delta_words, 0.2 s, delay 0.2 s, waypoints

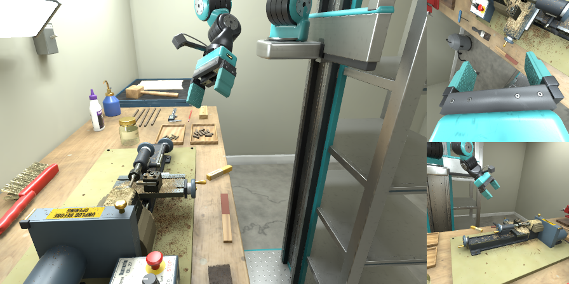R -14 143 579, -22 70 -68, -64 43 64, 94. Camera 385, 0 41 91, 100 0 0

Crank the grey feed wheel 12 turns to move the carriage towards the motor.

R left 50 down 10 away 53 tipaway 8 ccw 6 tipleft 15
